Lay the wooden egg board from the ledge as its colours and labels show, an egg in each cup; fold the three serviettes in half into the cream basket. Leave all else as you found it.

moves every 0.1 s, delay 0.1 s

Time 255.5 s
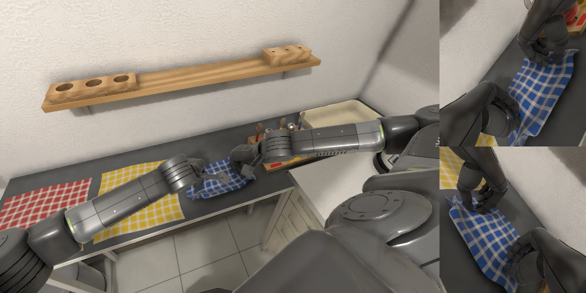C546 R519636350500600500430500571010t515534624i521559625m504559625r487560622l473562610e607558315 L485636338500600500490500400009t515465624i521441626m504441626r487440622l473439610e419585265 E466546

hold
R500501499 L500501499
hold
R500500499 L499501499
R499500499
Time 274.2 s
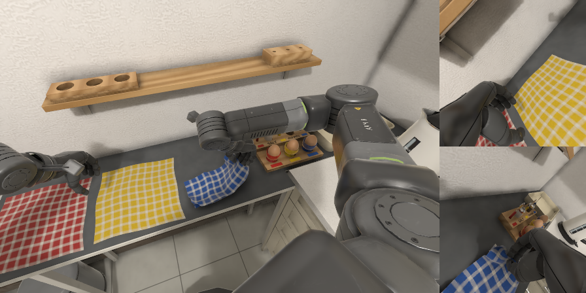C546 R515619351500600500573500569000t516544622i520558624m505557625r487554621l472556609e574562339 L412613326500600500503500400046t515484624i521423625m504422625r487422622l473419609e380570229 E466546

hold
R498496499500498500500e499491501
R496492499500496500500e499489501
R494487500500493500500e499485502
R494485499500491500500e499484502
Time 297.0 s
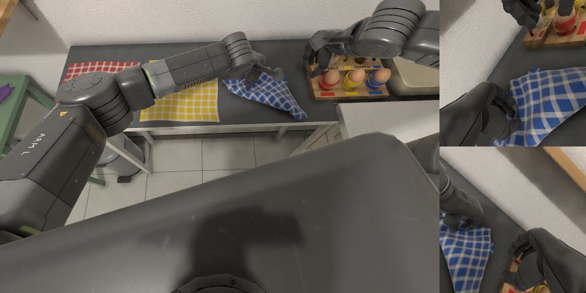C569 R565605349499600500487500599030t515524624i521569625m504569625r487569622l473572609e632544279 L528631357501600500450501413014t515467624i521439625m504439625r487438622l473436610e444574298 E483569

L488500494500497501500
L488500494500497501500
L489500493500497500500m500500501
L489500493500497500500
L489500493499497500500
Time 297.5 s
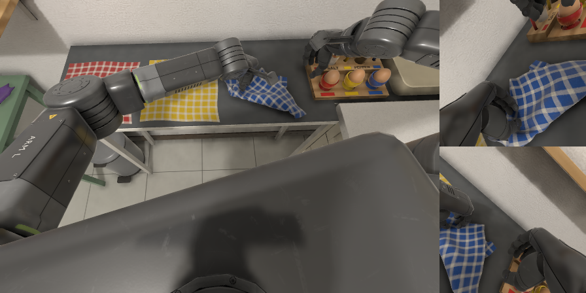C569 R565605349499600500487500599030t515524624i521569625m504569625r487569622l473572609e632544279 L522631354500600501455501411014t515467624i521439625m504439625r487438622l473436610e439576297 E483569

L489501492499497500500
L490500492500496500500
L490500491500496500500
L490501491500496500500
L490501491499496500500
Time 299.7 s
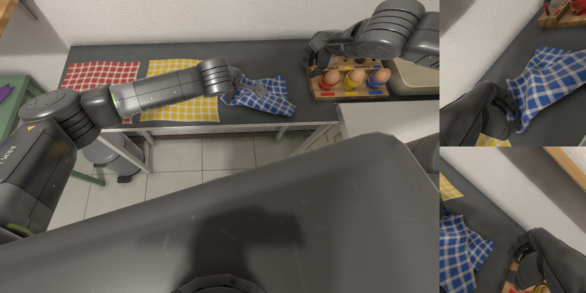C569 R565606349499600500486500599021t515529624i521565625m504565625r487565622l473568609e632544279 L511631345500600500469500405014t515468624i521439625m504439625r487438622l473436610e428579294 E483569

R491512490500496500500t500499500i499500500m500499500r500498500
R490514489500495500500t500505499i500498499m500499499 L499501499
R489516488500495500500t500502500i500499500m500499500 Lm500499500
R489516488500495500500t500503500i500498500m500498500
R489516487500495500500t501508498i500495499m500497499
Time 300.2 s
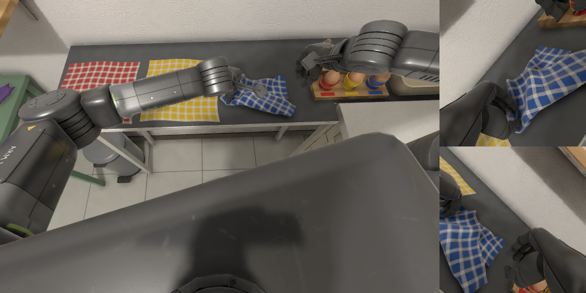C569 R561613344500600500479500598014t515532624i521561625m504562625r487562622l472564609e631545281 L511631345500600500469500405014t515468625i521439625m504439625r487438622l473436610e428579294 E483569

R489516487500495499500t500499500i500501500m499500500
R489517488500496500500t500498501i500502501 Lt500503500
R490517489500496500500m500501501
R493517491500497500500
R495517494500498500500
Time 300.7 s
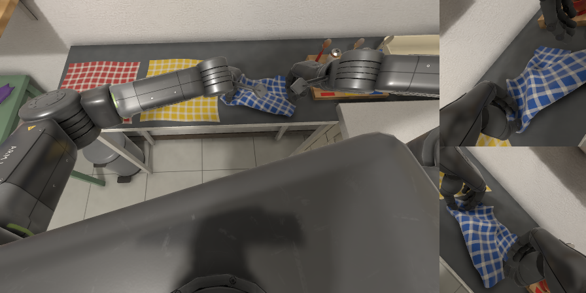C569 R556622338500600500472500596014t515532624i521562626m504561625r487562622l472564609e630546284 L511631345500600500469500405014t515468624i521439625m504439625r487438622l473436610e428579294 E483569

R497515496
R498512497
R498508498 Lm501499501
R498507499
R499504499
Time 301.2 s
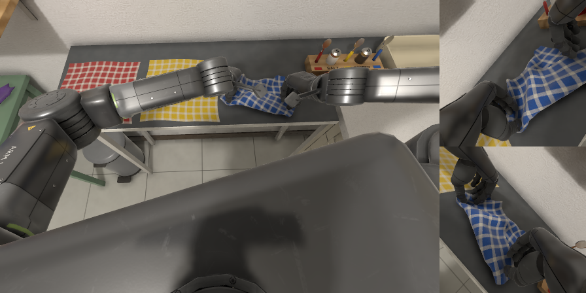C569 R555629336500600500470500596014t515532624i521562626m504561626r487562622l472564609e629547288 L511631345500600500469500405014t515468624i521439625m504439625r487438622l473436610e428579294 E483569

Li500499500
hold
Lt499502501m499499501
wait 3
Lt500502500
R499500500 Lm500499500
hold
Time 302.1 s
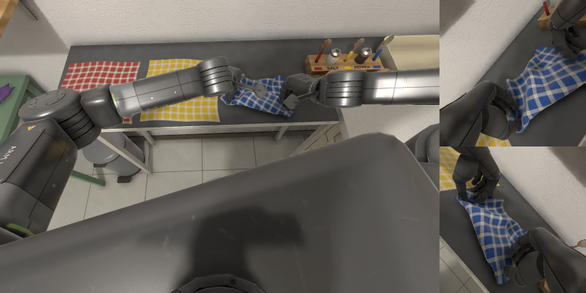C569 R555630336500600500471500596014t515532624i521562626m504561626r487562622l472564609e629547288 L511631345500600500469500405014t515468624i521438625m504439625r487438622l473436610e428579294 E483569

R499501499
hold
R499500499
R499500500
Lt500501501
R499501499
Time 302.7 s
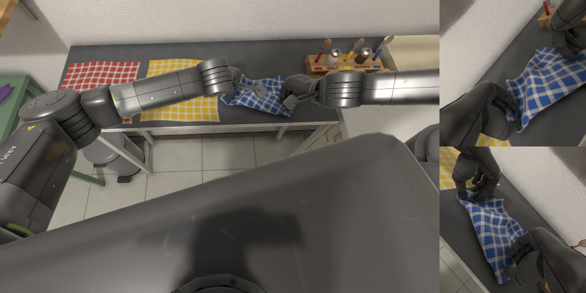C569 R555630337500600500471500596014t515532624i521562626m504561626r487562622l472564609e629547288 L511631345500600500469500405015t515468624i521438625m504439625r487438622l473436610e428579294 E483569

hold
hold
Li500501500
R499501499 Lt500502500
Ri500499499
hold
Lm501499501
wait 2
R500500501 Lm500499501
R500500503t500499500
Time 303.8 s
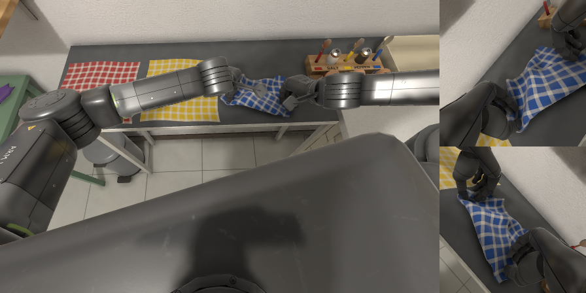C569 R555631336500600500471500596014t515533624i521561625m504561626r487562622l472564609e629547289 L511631345500600500469500405014t515468624i521439625m505439625r487438622l473436610e428579294 E483569

R501500506500499500500
R501500509500498500500 Lm499499500
R502500511500497499500i501500501
R501499512t499501500i501501501
R501499513500498500500m500501500
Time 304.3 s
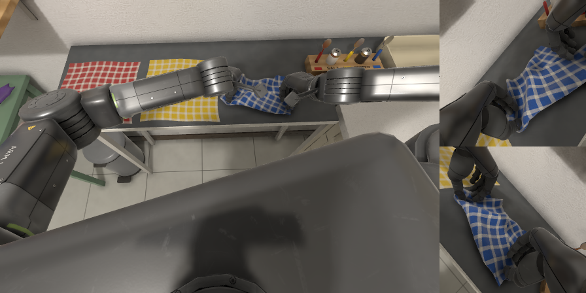C569 R556631340501600500468501595014t515531625i521559625m504561625r487562622l472564609e628547289 L511631345500600500469500405014t515468624i521439625m504438625r487438622l473436610e428579294 E483569

R501500513500498500500i500503501
R502500512501497500500t500501500
R501499511501497500500i499503501
R501499512500498500500
R500500512500497500500 Lt500502500
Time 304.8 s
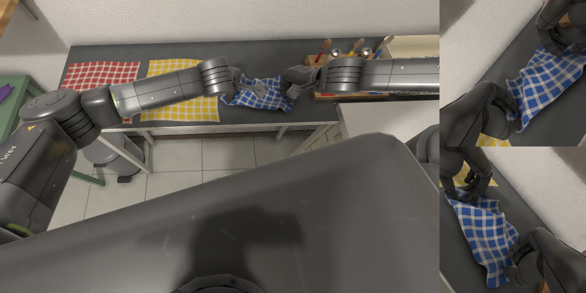C569 R556631346500600500464500593014t515532625i521561626m504562625r487562622l472564609e628547291 L511631345500600500469500405014t515468624i521439625m504438625r487438622l473436610e428579294 E483569

R500500512500497500500i500502500 Lm500500501
R499500511500497500500
R499500512500496500500
R499499512500496500500
R499499512501496499500
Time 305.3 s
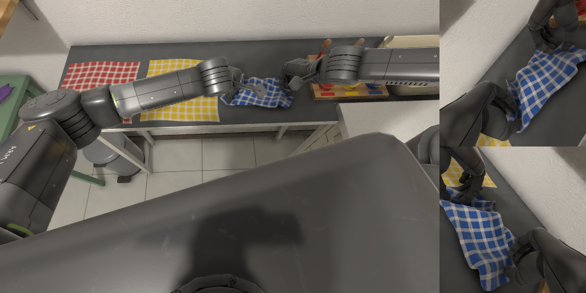C569 R556631352500600499458501591015t515532625i521561625m504562625r487562622l472564609e626547293 L511631345500600500469500405014t515468624i521439625m504439626r487438622l473436610e428579294 E483569

R498500511501496499500 Lm501499500
R497500510500496500500
R498500511500496500500
R498499510500496500500 Lt500501501
R499500508500497500500
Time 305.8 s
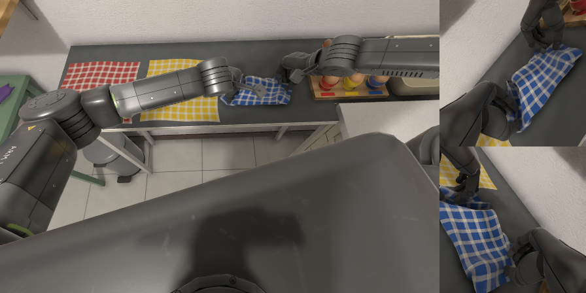C569 R556631358501600500452501588015t515532625i521562625m504562625r487562622l472564609e625547296 L511631345500600500469500405014t515468624i521439625m505439625r487438622l473436610e428579294 E483569

R499500505500498500500 Lm499499501
R499500502t500501499i501501500
hold
hold
Lt499502500
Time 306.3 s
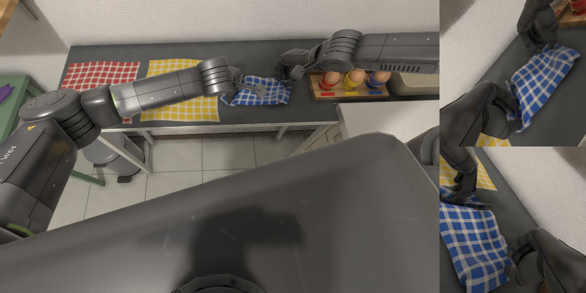C569 R556631359500600500450501586014t515533624i522561625m504562625r487562622l472564609e624547297 L511631345500600500469500405014t515468625i521439625m504439625r487438622l473436610e428579294 E483569

Rt500499500r500499500l500499500 Lm500499500
R500499501t500504499i499499499m500499499r500494500l500494500 L499501501
R500499504500501500500t501508498i499496499m500497499 L499500503500501500500
R500500507t501513497i499494499m500496499 L499500506
R501500509501502500500t501511497i500495499r500499500 L499500509500502500500i500499500
R501499510501502500500t500505498r500499500l500499500 L499500510t499500500
R501499511500502500500t500499500i500499500m500499500r500498500l500498500 L499500511500502500500t499498500m500499501
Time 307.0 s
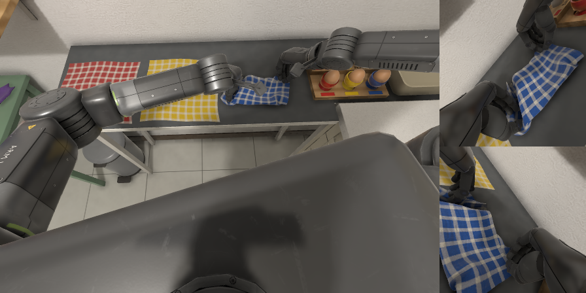C569 R556631362500600500451500587000t516544621i521556624m504558624r487556622l472558609e623547298 L512631346500600500468500405016t515470625i521439625m504439625r487438622l473436610e429579294 E483569

R501500511500502500500t499488503i500505501m500504501r500506500l500506500 L499500511
R502500511500502500500l500506500 L500500511501502500500t499496499m500501500
R502501510500502500500t499491503 L500499510501502500500t499496499
R502501511500502500500i500504502l500502500 L500499510t499496499
R503501511501503500500t498498501 L500499511500502499500m500499500
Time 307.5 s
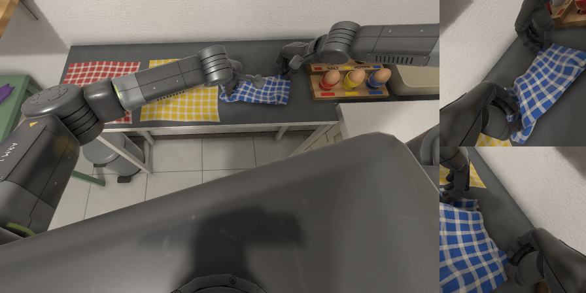C569 R557631368500600500454500589014t517532624i521561625m504561625r487562622l472563609e622547302 L512631352499600500465499406014t514468624i521439625m504439625r487438622l473436610e431577295 E483569

R504501511t496501500 L500499511500502499500t501500500
R504501511501502499500t495503499 L500500510501502500500
R503501512500502499500i500499499 L500500509501502500500
R502500510500502500500t494505498 L500500507
R502500507t495505498 L499501506500501500500
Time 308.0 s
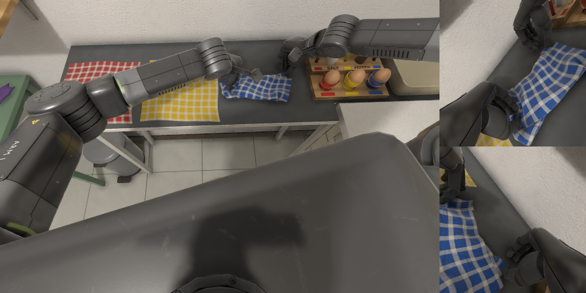C569 R558631374500600500458500591017t516529625i521561625m504561625r487562622l472564609e620547304 L512631357500600500462500408013t515467624i521439625m504439625r487438622l473436610e433577296 E483569

R501499503501501500500t497504499
R499499500t500502500
Rt502499500 Li500498501
Rt503499500
Rt503498500
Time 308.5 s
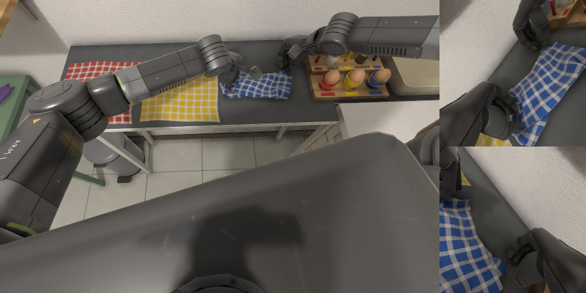C569 R559631375500600500459500591013t513533624i521561625m504561625r487562622l472564609e619547304 L512631358500600500461500408013t515468624i521440625m504439625r487438622l473436610e433576296 E483569

R499497499 L498499500i500497501
R499493499 L498497500t499500500
R500488499 L498493499i501497501
R500483498 L498489498
R500480497500501500500 L498485498i500501500
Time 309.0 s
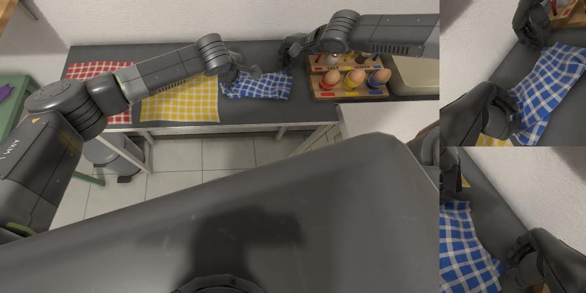C569 R559628375500600500459500591014t515532624i521561625m504561625r487562622l472564609e620546302 L512629358500600500461500408015t515468624i521437626m504438625r487438622l473436610e432575296 E483569

R499478494500504500500 L497481499
R498481492500508500500 L496481499500501500500t501500500
R499485492500512500500 L494483499500504500500i500501499
R499489491500516500500 L493485498500507499500
R499489490500518500500 L491487499500510499500
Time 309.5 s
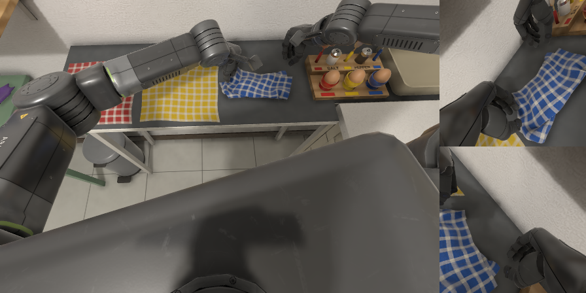C569 R559620372500600500471499596014t515532624i521561625m504561625r487562622l472564609e622545300 L510621358500600500458500409014t515468624i521439625m504438625r487438622l473436610e429572297 E483569

R499489489500518500500 L490488498500512500500
R499487489500517499500 L489488499500512500500
R500488488500517499500 L489487499500512500500
R499488488500518500500 L489487498500512500500
R499489489500517500500 L489487498500512500500
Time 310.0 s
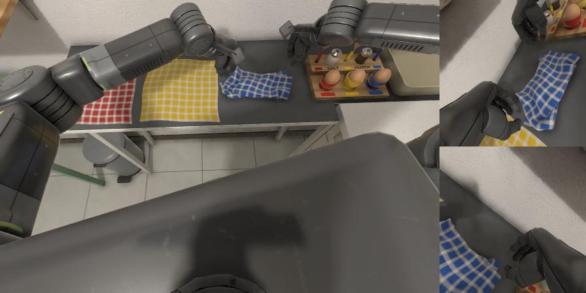C569 R559614367500600501502499600014t515532624i521561625m504561625r487562622l472564609e622545300 L505616358500600500441500420014t515468624i521439625m504438625r487438622l473436610e422568296 E483569

R499490490500515500500 L490488499500510500500e490489500
R499491491500513500500 L491490499500509499500
R499492492500511500500e496496506 L493492499500507499500
R499494494500508499500 L494493498500506500500
R499495495499506499500 L495494498500504500500
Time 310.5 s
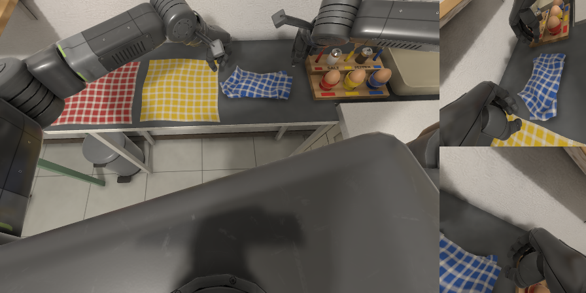C569 R559610363500600501526499597014t515532624i521561625m504561625r487562622l472564609e621544303 L501611358501600500428500430014t515468624i521439625m504438625r487438622l473436610e418564296 E483569

R499497496499504500500 L497496499500503500500
L498498499
hold
hold
hold
hold
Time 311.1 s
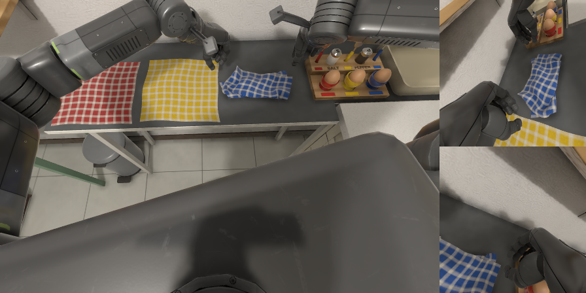C569 R559610362500600500531500595014t515532624i521561625m504561625r487562622l472564609e620544303 L500610358500600500426500433014t515468624i521439625m504438625r487438622l473436610e418564296 E483569

L499499498
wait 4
R499498499 B500500499
R498498500 L498499499500499500500 B500501498
R498498501500499500500 B500502496
R497499501 L497499499500499500500 B500503495
R496499502500499500500 L496498499500499500500 B500503494
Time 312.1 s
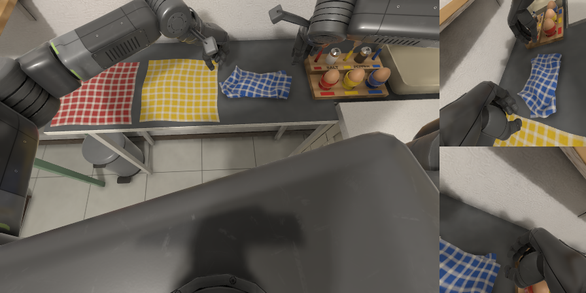C569 R558609363500600500530500596014t515532624i521561625m504561625r487562622l472564609e620544304 L499610358500600500427500432014t515468624i521439625m504438625r487438622l473436610e417564296 E483569

R496499503501498500500 L496498500500498500500 B500503493
R496498504 L496499500500498500500 B500504492
R496499504500498500500 L496499500500498500500 B500505491
R494499504500498500500 L495499500500498500500 B500505490
R493498504500497500500 L494498500500498500500 B500505488
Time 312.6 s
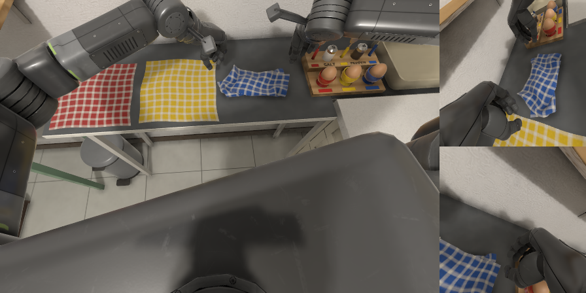C569 R556610365500600500527500596014t515532624i521561625m504561625r487562622l472564609e618544305 L497610358500600500429500430014t515468624i521439625m504438625r487438622l473436610e416564295 E483569

R493498505500497500500 L494499500500497500500 B500506487
R494499506500497500500 L494499500500497500500 B500507486
R492499507500497500500 L494499500500497500500 B500507486
R491499507500497500500 L493499500500497500500 B500507485
R491498508500497500500 L492499500500497500500 B501508483
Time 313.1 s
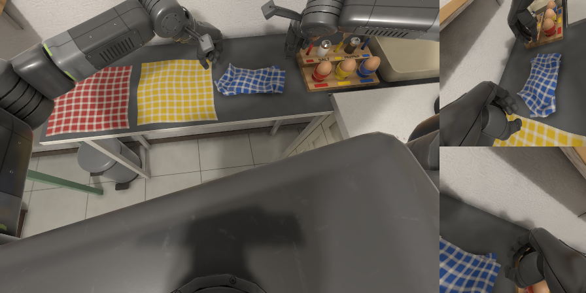C569 R553609369500600500521500598014t515532624i521561625m504561625r487562622l472564609e616544308 L495610359500600499433500426014t515468624i521439625m504438625r487438622l473436610e415564295 E483569

R491499507500496500500 L492499500501496500500 B501508482
R490498508501496500500 L491498500501496500500 B500509481
R489499508501496500500 L491499500500496500500 B500509481
R489498508501496500500 L491498500500496500500 B500510480
R488498509500496500500 L491499500500495500500 B500510479
